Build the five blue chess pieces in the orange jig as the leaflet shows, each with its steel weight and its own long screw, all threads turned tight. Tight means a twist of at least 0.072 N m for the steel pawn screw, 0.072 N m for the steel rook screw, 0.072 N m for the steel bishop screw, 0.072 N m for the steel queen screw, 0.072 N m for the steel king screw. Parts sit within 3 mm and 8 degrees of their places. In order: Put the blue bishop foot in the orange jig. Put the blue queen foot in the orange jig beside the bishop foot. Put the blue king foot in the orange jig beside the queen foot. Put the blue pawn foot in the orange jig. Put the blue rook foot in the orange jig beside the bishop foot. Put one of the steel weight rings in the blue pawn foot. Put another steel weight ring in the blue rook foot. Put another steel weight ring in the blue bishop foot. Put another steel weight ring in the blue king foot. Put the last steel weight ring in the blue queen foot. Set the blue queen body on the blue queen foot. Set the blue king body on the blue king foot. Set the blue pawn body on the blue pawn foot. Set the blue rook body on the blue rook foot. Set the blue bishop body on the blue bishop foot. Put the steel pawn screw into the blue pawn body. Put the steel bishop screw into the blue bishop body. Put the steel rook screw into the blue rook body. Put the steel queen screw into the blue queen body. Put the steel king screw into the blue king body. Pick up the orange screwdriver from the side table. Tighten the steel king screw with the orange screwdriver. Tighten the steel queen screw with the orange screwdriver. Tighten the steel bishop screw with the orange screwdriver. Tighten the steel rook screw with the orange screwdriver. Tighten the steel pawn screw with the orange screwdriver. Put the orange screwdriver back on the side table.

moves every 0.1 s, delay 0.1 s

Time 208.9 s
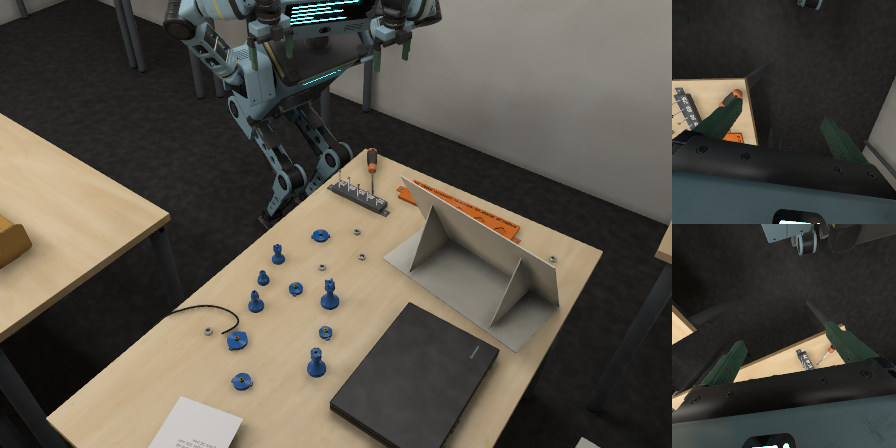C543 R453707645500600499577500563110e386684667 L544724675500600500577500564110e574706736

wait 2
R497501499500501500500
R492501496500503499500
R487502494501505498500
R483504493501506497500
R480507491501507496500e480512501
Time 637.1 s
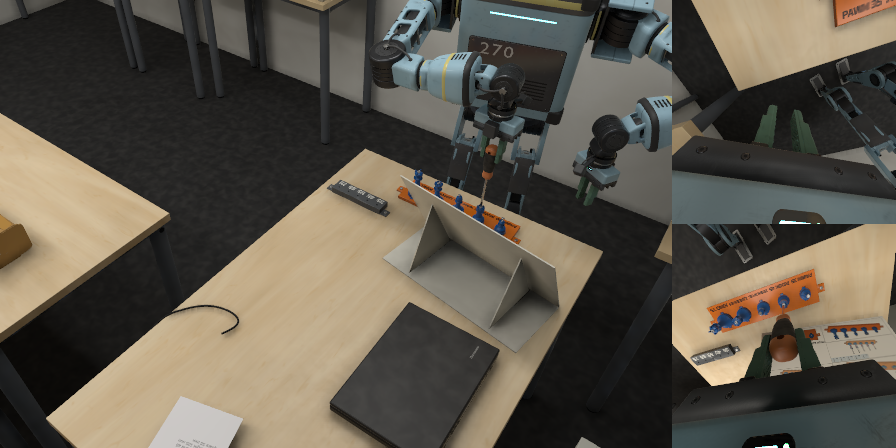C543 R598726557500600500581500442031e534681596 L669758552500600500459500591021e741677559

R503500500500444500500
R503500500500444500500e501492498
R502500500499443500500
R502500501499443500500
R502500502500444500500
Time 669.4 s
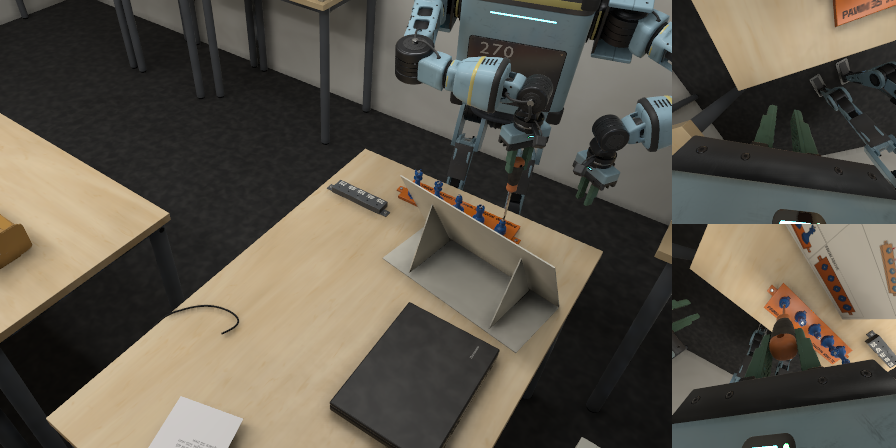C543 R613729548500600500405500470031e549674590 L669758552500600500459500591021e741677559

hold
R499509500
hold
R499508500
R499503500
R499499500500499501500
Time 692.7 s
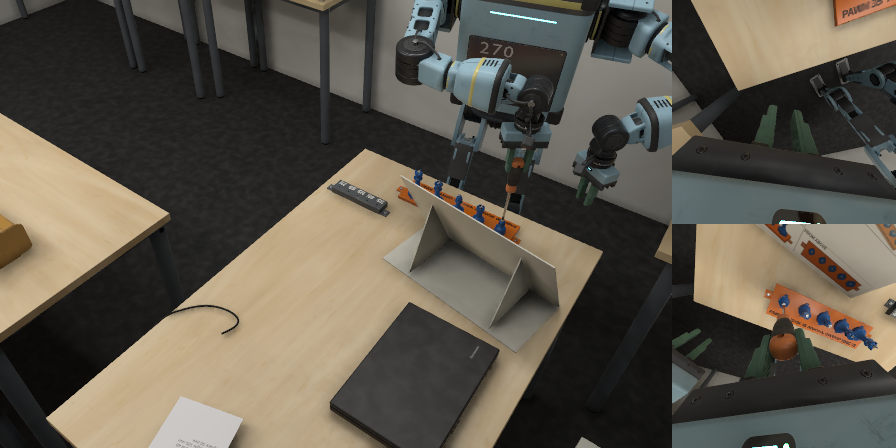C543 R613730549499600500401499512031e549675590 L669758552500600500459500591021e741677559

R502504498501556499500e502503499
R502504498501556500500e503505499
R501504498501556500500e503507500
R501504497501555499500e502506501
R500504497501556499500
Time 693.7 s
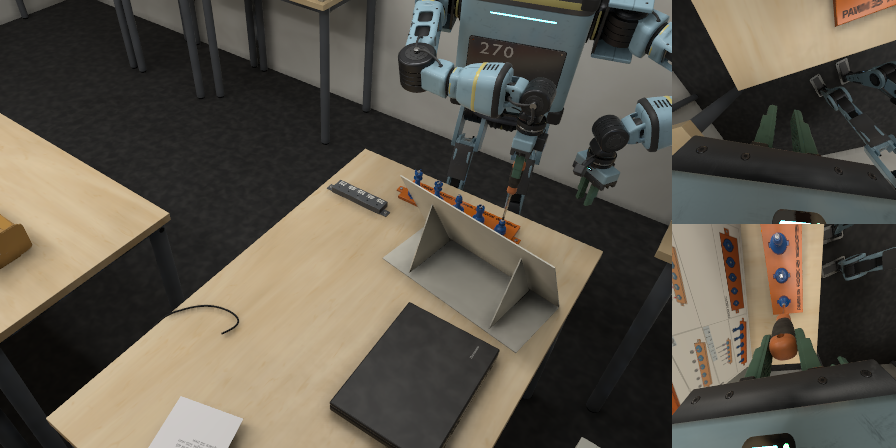C543 R614730547499600500553501585031e552680590 L669758552500600500459500591021e741677559

hold
R500504501500502500500
hold
hold
R499496500
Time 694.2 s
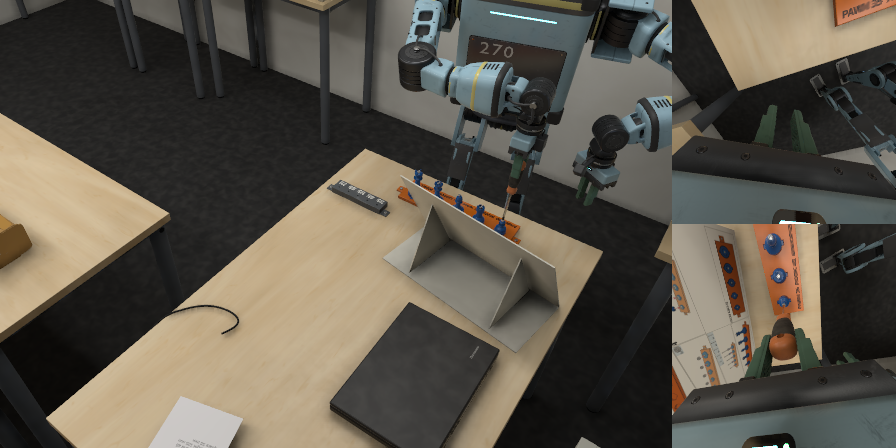C543 R614730547499600499557501582031e551679590 L669758552500600500459500591021e741677559

R496488501501501500500
R481483503503497504500
R464486507505492508500
R453493509506489511500
R447500510507488512500e475480507
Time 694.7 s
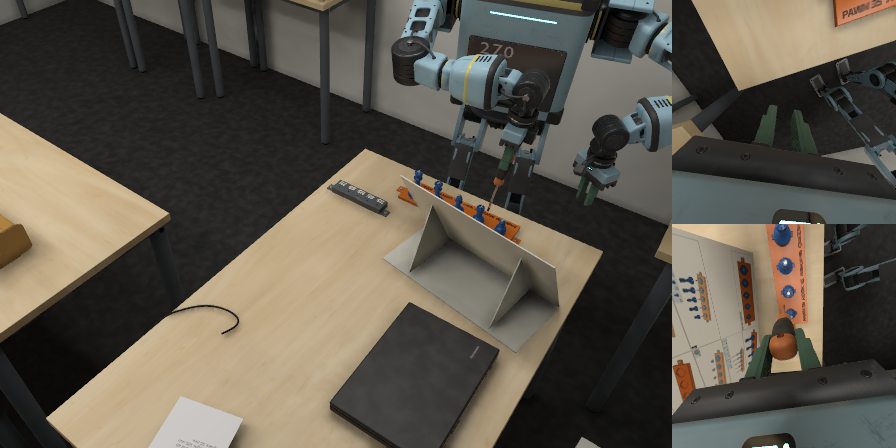C543 R603724549492600504550501587031e547676590 L669758552500600500459500591021e741677559

R445502509506487513500e474476508
R444501509505487513500e475474510
R445502510505487513500e477477511
R445501509504487514500e479475512
R445502508504488514500e480480512
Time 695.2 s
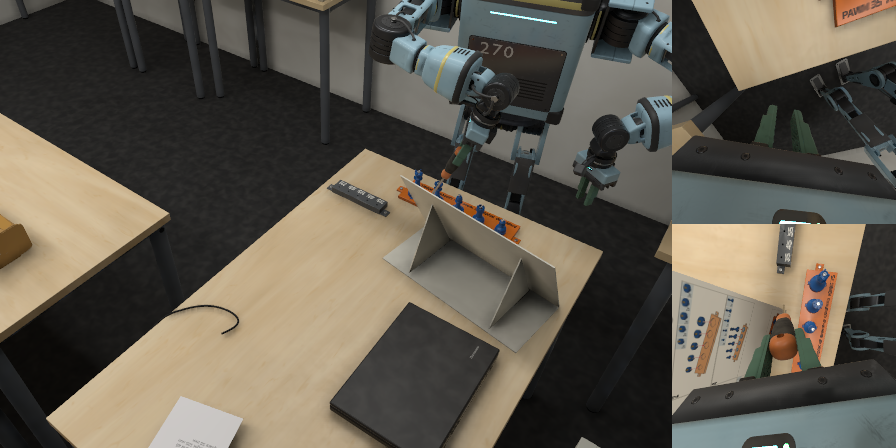C543 R573725554467594509527500596031e533664595 L669758552500600500459500591021e741677559

R445500507503488514500e478486514
R446501509502486514500e477491516
R448502512501485514500e477492518
R454504516500484514500e478493519
R460508520500483514500e479496519
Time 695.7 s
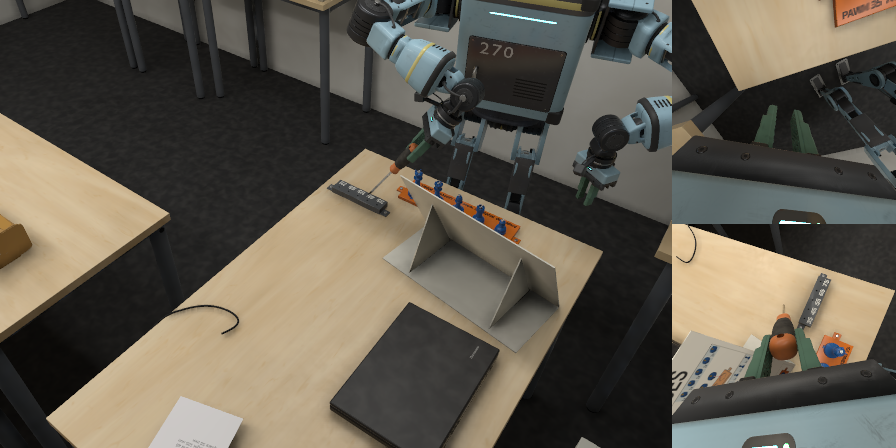C543 R543726560442581500501500600031e521656604 L669758552500600500459500591021e741677559

R468510524499482514500e481498518
R476513528498481513500e483500517
R483515531497479512500e482508518
R489516533496479511500
R493518536495479511500
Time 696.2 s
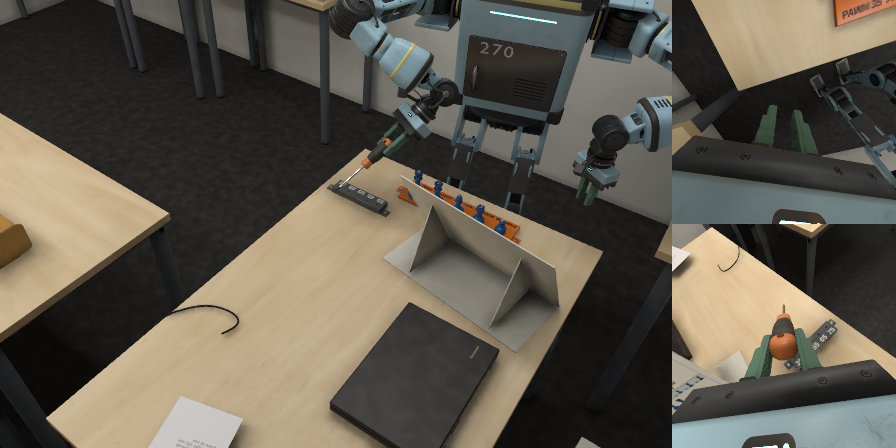C543 R528733575428564472464500593031e509656614 L669758552500600500459500591021e741677559

R496518536494479510500e488520513
R498516531494481508500e487525516
R498514527494484506500e484530524
R499513525494485505500e477539541
R499513525494485505500e474542558
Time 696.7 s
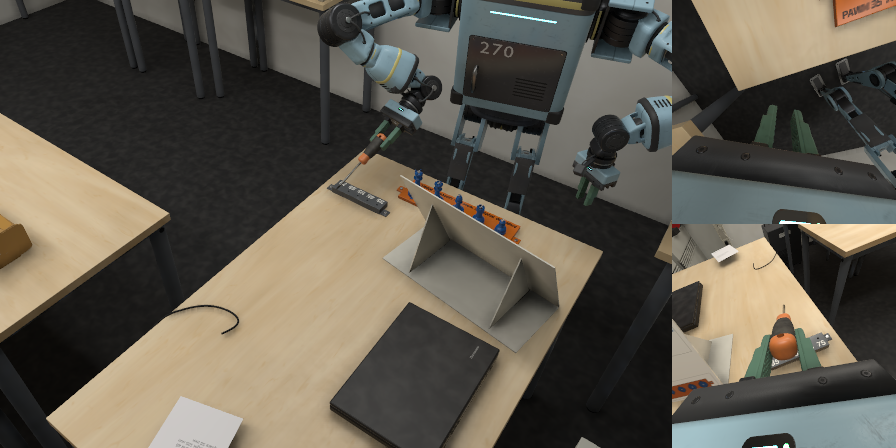C543 R526742593435548441433500574031e502668624 L669758552500600500459500591021e741677559

R498512525493485506500e477536566
R498511526492484506500e484526570
R499513528491483505500e489517573
R499514530491482505500e494508569
R499516533490480505500e499502561
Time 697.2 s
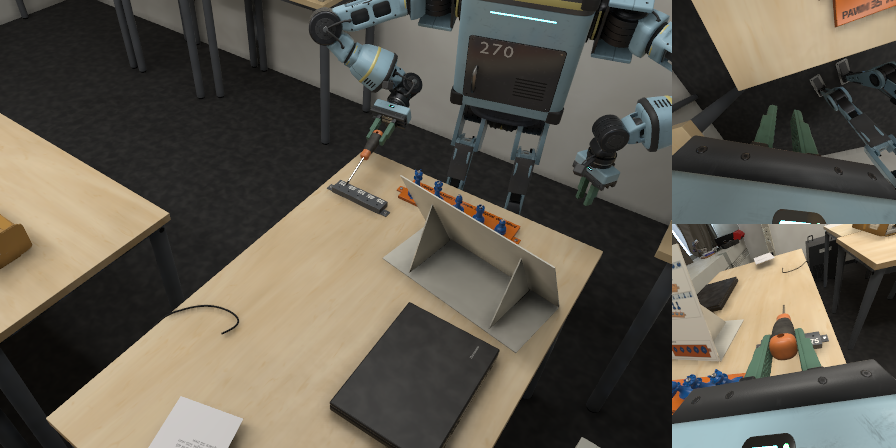C543 R526749608453533418414500550031e491686659 L669758552500600500459500591021e741677559

R500518536489479505500e502500550
R500520539489478504500e504500538
R500521540489478503500e505504526
R501525533491482501500e506514511
R501529522494488500500e507523500
